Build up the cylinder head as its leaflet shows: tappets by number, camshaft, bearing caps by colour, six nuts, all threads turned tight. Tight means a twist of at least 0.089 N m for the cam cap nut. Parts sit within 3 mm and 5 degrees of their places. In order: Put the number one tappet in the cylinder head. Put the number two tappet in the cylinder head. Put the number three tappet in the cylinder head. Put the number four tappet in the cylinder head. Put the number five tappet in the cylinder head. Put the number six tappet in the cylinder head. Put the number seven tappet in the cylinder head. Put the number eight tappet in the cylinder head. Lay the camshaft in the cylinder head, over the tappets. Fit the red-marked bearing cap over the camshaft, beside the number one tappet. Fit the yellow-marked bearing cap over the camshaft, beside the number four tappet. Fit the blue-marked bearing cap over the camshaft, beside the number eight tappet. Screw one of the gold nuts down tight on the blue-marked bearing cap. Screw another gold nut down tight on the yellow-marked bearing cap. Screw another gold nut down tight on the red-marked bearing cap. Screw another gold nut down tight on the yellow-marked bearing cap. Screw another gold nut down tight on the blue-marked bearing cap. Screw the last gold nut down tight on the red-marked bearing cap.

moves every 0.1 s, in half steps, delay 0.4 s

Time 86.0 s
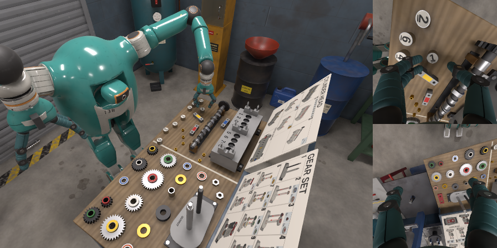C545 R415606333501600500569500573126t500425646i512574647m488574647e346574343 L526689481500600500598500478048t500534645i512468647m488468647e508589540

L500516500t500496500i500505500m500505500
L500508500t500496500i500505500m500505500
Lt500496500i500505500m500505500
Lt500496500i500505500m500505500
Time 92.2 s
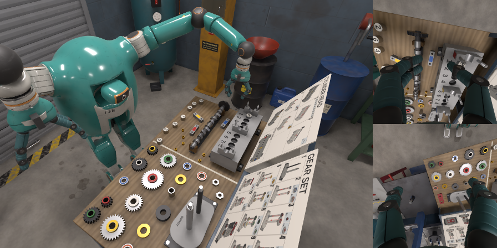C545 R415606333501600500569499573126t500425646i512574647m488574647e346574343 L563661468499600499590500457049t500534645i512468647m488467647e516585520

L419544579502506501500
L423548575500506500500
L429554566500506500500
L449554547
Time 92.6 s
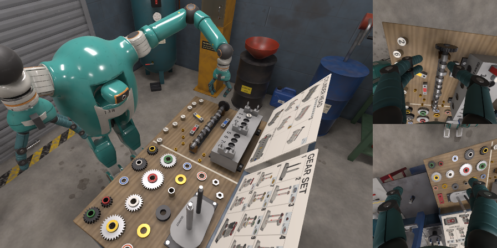C545 R415605333501600500569499573126t500425646i512574647m488574647e346574343 L544671485500600500588500452049t500534645i512468647m488467647e507588542

L476550522
L492536507
L499516502
hold
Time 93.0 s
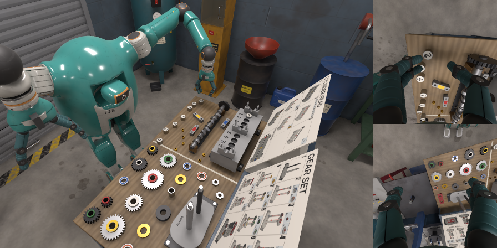C545 R415605333501600500569499573126t500425646i512574647m488574647e346574343 L527682501500600500586500448049t500534645i512468647m488467647e495590558

L500500500500502500500
hold
hold
L499508497t500495500i500505500m500506500
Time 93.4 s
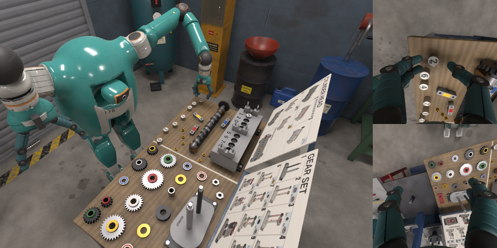C545 R415606333501600500569500573126t500425646i512574647m488574647e346574343 L526688502500600500586500448049t500534645i512468647m488467647e494591558

L495520496
L495530496t500495500i500505500m500506500
L498532495t500495500i500505500m500506500
L499526497t500495500i500505500m500506500
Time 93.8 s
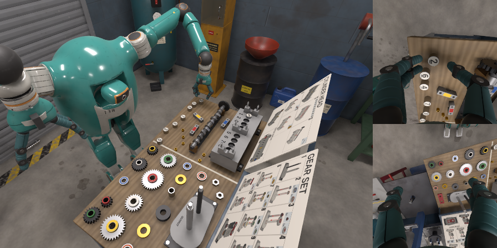C545 R415606333501600500569500573126t500425646i512574647m488574647e346574343 L526688502500600500585500447049t500534645i512468647m488467647e494591558

L498518499t500495500i500505500m500506500
Lt500495500i500505500m500506500
Lt500495500i500505500m500506500
Lt500495500i500505500m500506500
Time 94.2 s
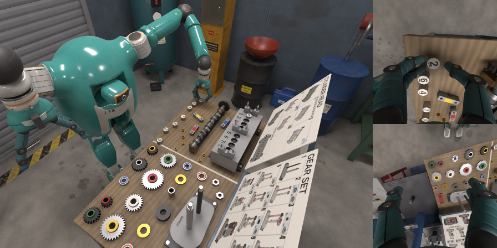C545 R415606333501600500569500573126t500425646i512574647m488574647e346574343 L525694501500600500585500447035t500527645i512474647m488475647e498591555

Lt500495500i500505500m500506499
Lt500501500i500505500m500501499
Lt500497499i500501500m500504499
Lt500493498i500503499m500507498
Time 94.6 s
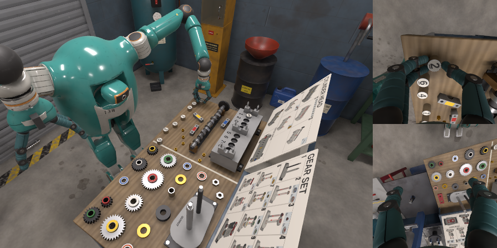C545 R415605333501600500569500573126t500425646i512574647m488574647e346574343 L524696501500600500585500447023t500521646i512480647m488481647e499591554

Lt500490497i500504498m500508498
Li500505498
L502496501t500491497
L504476497
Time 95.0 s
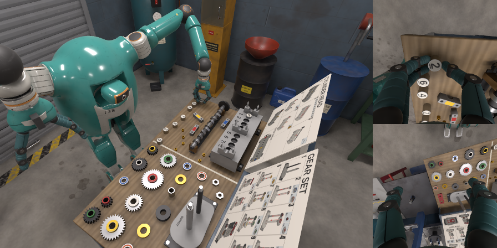C545 R415606333501600500569500573126t500425646i512574647m488574647e346574343 L524696501500600500585500447021t500521646i512483647m488482647e499591554

L509454491i500505498m500508497
L528444469
L550442444
L569450422
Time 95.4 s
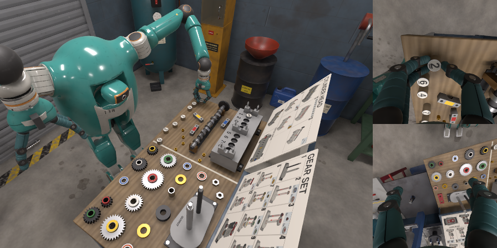C545 R415606333501600500569500573126t500425646i512574647m488574647e346574343 L525695501500600500585500447020t500520646i512483647m488483647e499591554

L578462413e557488416
L581468407e559488406
L581466407e549492404
L579470411500498500500e544498401
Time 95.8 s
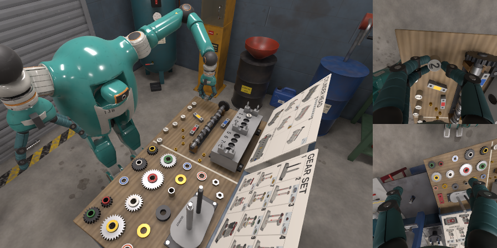C545 R415605333501600500569500573126t500425646i512574647m488574647e346574343 L533683493500600500585500448020t500520646i512483646m488483647e500590552

Re499496502 L582468410
L583466408
L580464409498500499500
L571476418
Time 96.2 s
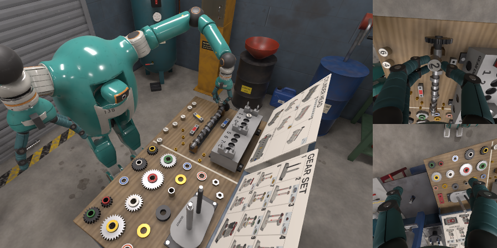C545 R415605333501600500569500573126t500425646i512574647m488574647e346573343 L551676473500600500585501448020t500520646i512483646m488483647e512588533

L567476427t500489496i500506498m500509497
L552492445t500488496i500507498
L533518467m500510497
L516524485
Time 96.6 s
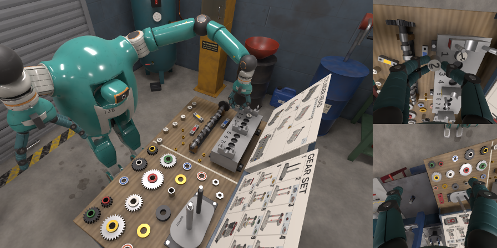C545 R415606333501600500569500573126t500425646i512574647m488574647e346573344 L569669453499600500585501448020t500520646i512483646m488483647e520590509

L506512496t500492497i500505498m500508498
hold
hold
hold
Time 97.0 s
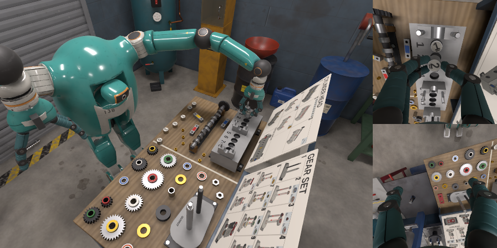C545 R415606333501600500569500573126t500425646i512574647m488574647e346573344 L578669443499600501585501448019t500519646i512483646m488483647e521598489

hold
hold
L498512499496500503500
L497526496496500505500
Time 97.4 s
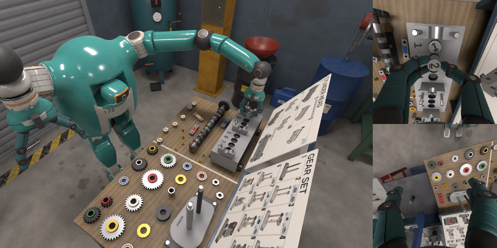C545 R415606333501600500569500573126t500425646i512574647m488574647e346573344 L579670442500600500585500448020t500519646i512483646m488483647e521599488

L497528496
L499520497
L500518500
L500520500
L502516501
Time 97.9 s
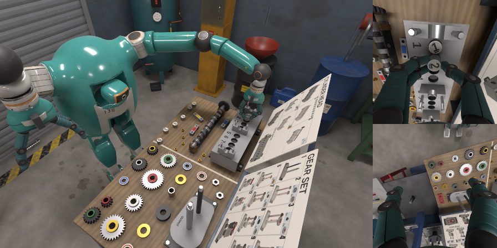C545 R415606333501600500569500573126t500425646i512574647m488574647e346573344 L578674442498600499585501448020t500519646i512483646m488483647e521601488

hold
Lt500491497i500507498m500509497
Lt500490497m500510497
Lt500492497i500506498m500508497
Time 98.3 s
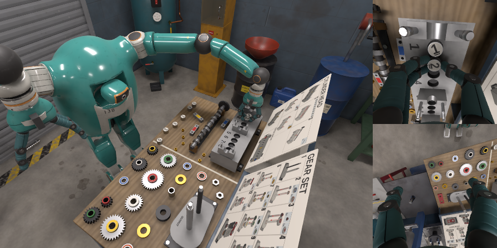C545 R415605333501600500569500573126t500425646i512574647m488574647e346573344 L578678442498600498585501448019t500519645i512483646m488482647e521603487

L500502500t500497499i500502499m500503499
L500500500t500501500i500499500m500499500
L500498500t500502500i500498500m500498500
L500494500t500504500i500497500m500497500
L496474500t500504500i500496500m500496500
L487456500t500512500i500488500m500487499
L457464502
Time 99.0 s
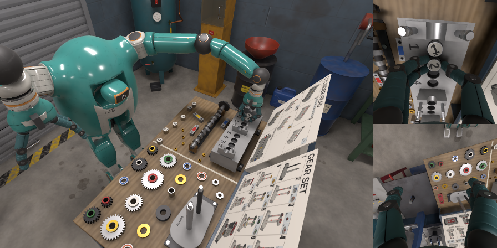C545 R415606333501600500569500573126t500425646i512574647m488574647e346573344 L578678442498600498585501448022t500520645i512481646m488481647e521603487

L427482501
L404498502i500496500
L389512501502500501500m500499500e491458553
L379524499503500499500e491468542
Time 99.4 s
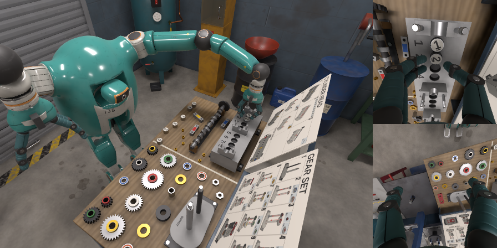C545 R415605333501600500569500573126t500425646i512574647m488574647e346573344 L576671442498600498585501448038t500529646i512474647m488473647e521599489

L375526499e493480534
L376526502e493486523
L378524501
L377528500502500501500
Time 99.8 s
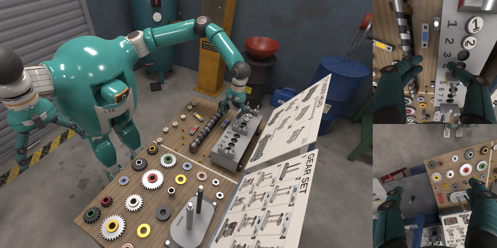C545 R415606333501600500569500573126t500425646i512574647m488574647e346573344 L554672442499600499586500448049t500533645i512468646m488467647e520590502

L379528499
L377526498500500500500
L377526500
L378526501500500500500e499496445
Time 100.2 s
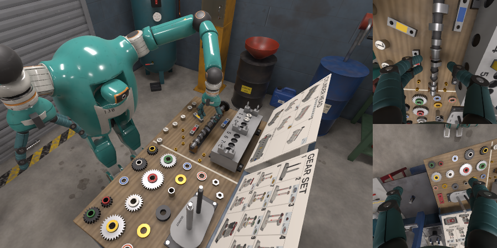C545 R415605333501600500569500573126t500425646i512574647m488574647e346573344 L527678441499600499586500448049t500533645i512468646m488467647e518586508

L381526500
L395522497503500499500
L414518500
L446512501
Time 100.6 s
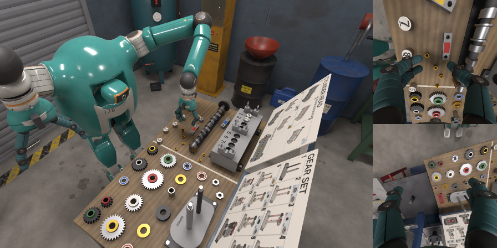C545 R415605333501600500569500573126t500425646i512574647m488574647e346573344 L499684440500600499585500448049t500533645i512468646m488467647e519585503

L478504501
L496500500499500502500
hold
hold
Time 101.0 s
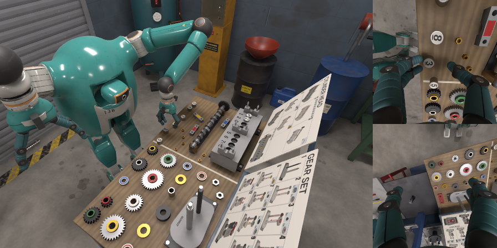C545 R415606333501600500569500573126t500425646i512574647m488574647e346573344 L478688440500600500585500448049t500533645i512468646m488467647e518586488

L501502498t500499500i500501500m500501500
L497510496t500495500i500505500m500505500
L495520496
L495528496t500495500i500505500m500505500
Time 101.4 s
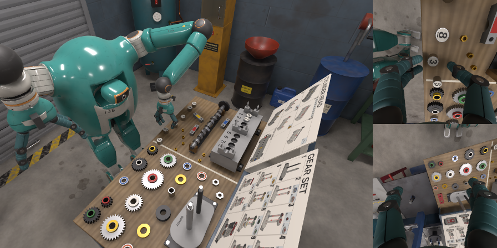C545 R415605333501600500569500573126t500425646i512574647m488574647e346573344 L476688440500600500585500448049t500533645i512468646m488467647e518587486

L495530496t500495500i500505500m500505500
L496524498t500495500i500505500m500505500
L498516499t500495500i500505500m500505500
L500510500t500495500i500505500m500505500
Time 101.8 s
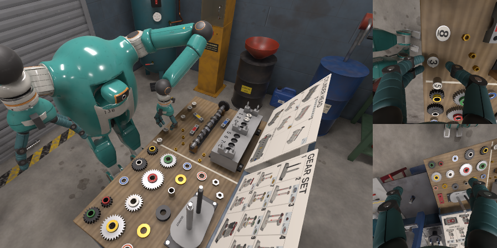C545 R415606333501600500569500573126t500425646i512574647m488574647e346573344 L476691439500600500585500448041t500529645i512472646m488471647e518589484

Lt500495500i500505500m500505500
Lt500495500i500505500m500505500
Lt500495500i500505500m500505500
Lt500499500i500501500m500501500
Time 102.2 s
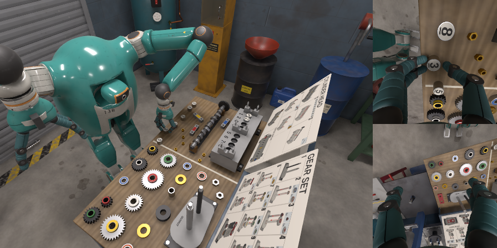C545 R415606333501600500569500573126t500425646i512574647m488574647e346573344 L475696439499600500585500448029t500523645i512478646m488477647e519593481

Lt500495498i500503499m500504499
L500500500501500498500t500491496i500506497m500507497
Lt500489496i500508497m500508497
Lm500508497
L500494500t500489496m500509497e499490502
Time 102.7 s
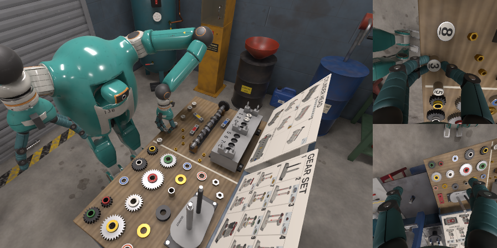C545 R415605333501600500569500573126t500425646i512574647m488574647e346573344 L475696439499600500585500448022t500520646i512481647m488480647e519593481

L502474501i500508497e496476509
L509452500e495462524
L529434498e496452547
L555428499e497452567
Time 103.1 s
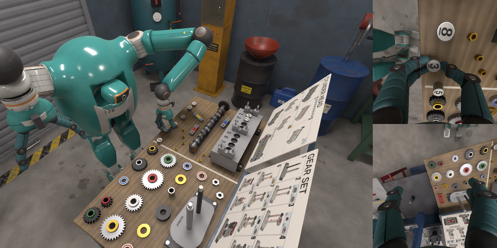C545 R415606333501600500569500573126t500425646i512574647m488574647e346573344 L475696439500600500585500448020t500518645i512482646m488481646e519593481

L586440496e498464574
L609458493
L620466494
L622470495499500502500
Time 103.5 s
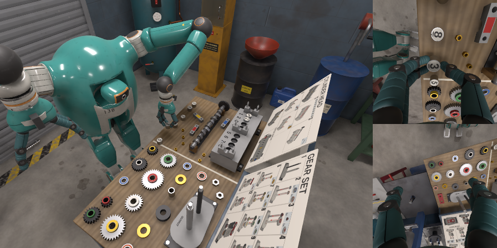C545 R415606333501600500569499573126t500425646i512574647m488574647e346573344 L480684439500600500585500448019t500518645i512482646m488481646e518586486

L622470493
L622468493
L621470492e501502498
L621470490e501502487
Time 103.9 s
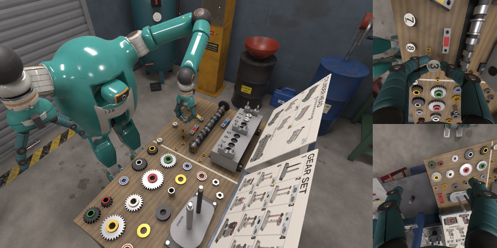C545 R415605333501600500569499573126t500425646i512574647m488574647e346573344 L504675438500600500585500448019t500518645i512482646m488481646e517581502

L621470490
L622470493500502500500
L622470493
L621474492
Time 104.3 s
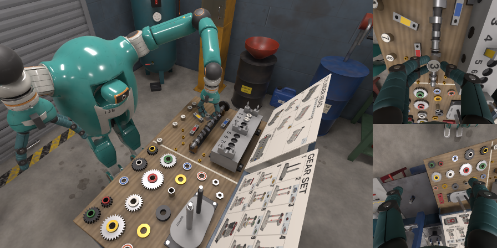C545 R415606333501600500569500573126t500425646i512574647m488574647e346573343 L531668437500600500585500448019t500518645i512482646m488481646e518583506

L609498493
L591526494
L554544497
L523548498499498497500
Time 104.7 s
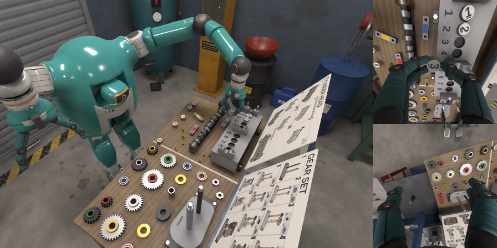C545 R415606333501600500569500573126t500425646i512574647m488574647e346573344 L558662436499600500585501447019t500518645i512482646m488481646e519586499

L507530499
L500510500
hold
hold
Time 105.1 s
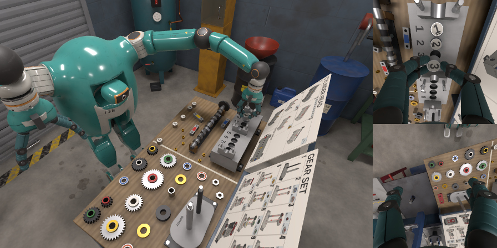C545 R415606333501600500569500573126t500425646i512574647m488574647e346573343 L574668435499600500585501447019t500518645i512482646m488481646e520596485

hold
hold
hold
L500512500
L500526500
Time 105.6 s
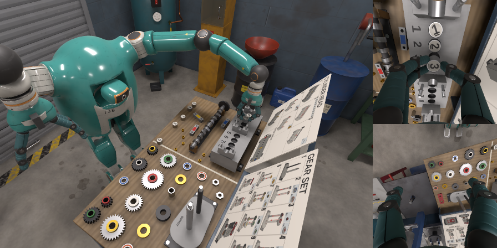C545 R415606333501600500569500573126t500425646i512574647m488574647e346573344 L574670435500600500585500448019t500518645i512482646m488481646e520598485

L500528500
L500522500499500502500
L500518500
L500518500
L500512500
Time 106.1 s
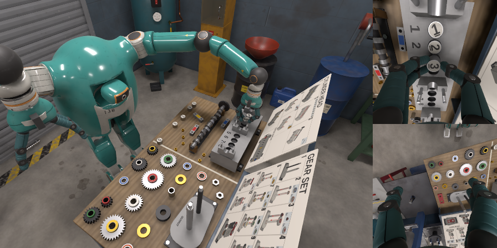C545 R415606333501600500569500573126t500425646i512574647m488574647e346573344 L574674435500600500585500448019t500518645i512482646m488481646e521600485

L500504500
hold
hold
L500500500t500495498i500504499m500505498
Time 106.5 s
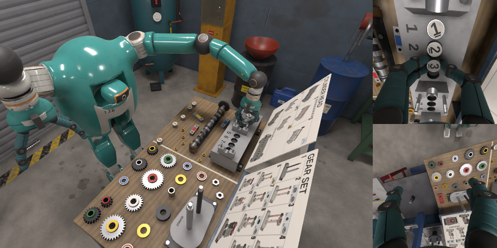C545 R415606333501600500569500573126t500425646i512574647m488574647e346573344 L574678435499600499585500448019t500518645i512482646m488481646e521602484

L500498500t500500501i500501500m500501500
Lt500502500i500499500m500499500
L500494500t500503500i500497500m500497500
L496476503t500503500i500496500m500496500
L491458509500502500500t500508500i500492500m500492500
L469464528t500512500i500489500m500489500
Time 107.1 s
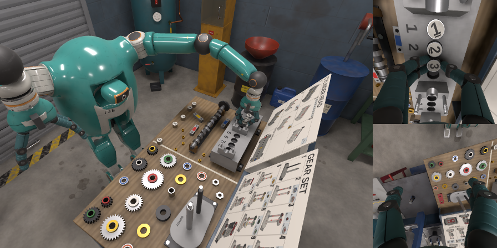C545 R415606333501600500569500573126t500425646i512574647m488574647e346573343 L574678435500600500585500448021t500519646i512482646m488481647e521602484

L444482544501504498500e500448581
L426502560500506500500i500494500e495452597
L415518569502506501500
L408530574502506501500
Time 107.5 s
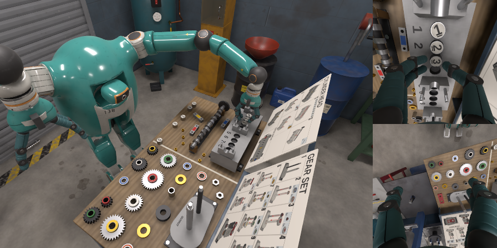C545 R415605333501600500569499573126t500425646i512574647m488574647e346573344 L573672436500600499585500447033t500526646i512476646m488475647e521599487

L407530571500506500500
L406530573501508503500
L408530574501508503500
L408530574502506501500
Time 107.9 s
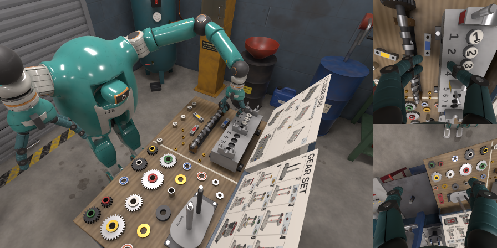C545 R415606333501600500569499573126t500425646i512574647m488574647e346573343 L556673450501600500583500444048t500533646i512468646m488468647e520589507

L408532574500506500500
L409530572499508502500
L410530570501506503500
L423526561502506501500
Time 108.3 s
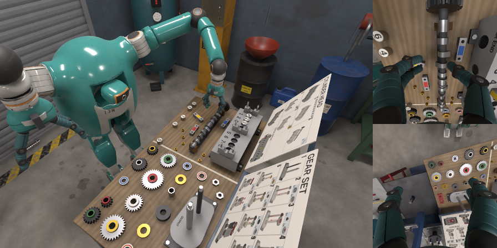C545 R415606333501600500569499573126t500425646i512574647m488574647e346573343 L535680466500600500580500440049t500533645i512468646m488467647e515588527

L440520547
L464512530
L486504511
hold
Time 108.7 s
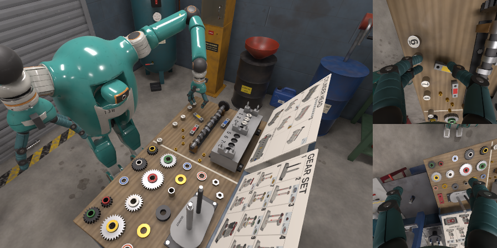C545 R415605333501600500569499573126t500425646i512574647m488574647e346573343 L515686481500600500577500436049t500533645i512468646m488467647e507590543

L501500498500502500500
hold
hold
L497510496t500498500i500501500m500502500
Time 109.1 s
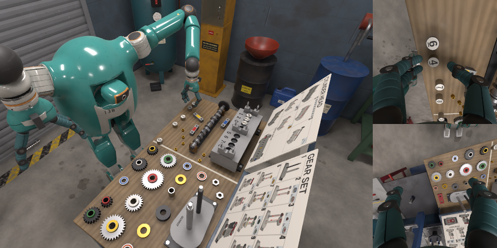C545 R415606333501600500569499573126t500425646i512574647m488574647e346573343 L508688486500600500576500435049t500533645i512468646m488467647e502591550

L494520495t500495500i500505500m500505500
L494528495m500505500
L495530496t500495500i500505500m500505500e516498475
L497526496t500495500i500504500m500505500e515498476
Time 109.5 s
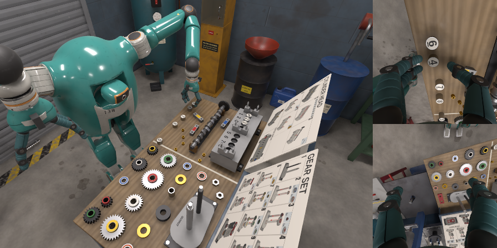C545 R415605333501600500569500573126t500425646i512574647m488574647e346573343 L508688486500600500575500434049t500533645i512468646m488467647e502591549

L499516497t500495500i500504500m500505500e510502489
L499510502t500495500i500504500m500505500
Lt500495500i500504500m500505500
Lt500495500i500504500m500505500
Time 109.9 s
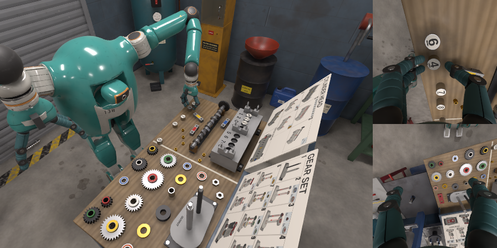C545 R415605333501600500569500573126t500425646i512574647m488574647e346573343 L507694485500600500575500434038t500528646i512473646m488473647e506591545

Lt500495500i500504500m500505500
Lt500495500i500504500m500505500
Lt500500499i500504501m500501500
Lt500501499i500504500m500500499
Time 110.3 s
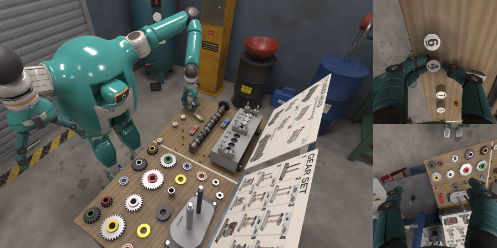C545 R415606333501600500569500573126t500425646i512574647m488574647e346573344 L507696485500600500575500434026t500522646i512478646m488479647e507591544

Lt500496499i500501500m500504499
Lt500490498i500502498m500507498
L501496498t500489497i500503498m500508498
L504480497i500505498
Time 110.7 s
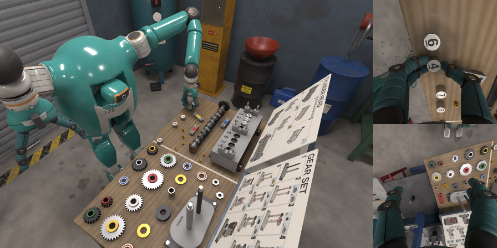C545 R415606333501600500569500573126t500425646i512574647m488574647e346573344 L507696485500600500575500434022t500520646i512481647m488480647e507591544

L511462490t500492497
L532456469i500506498m500509497
L555460448
L572464432501500503500t500491497
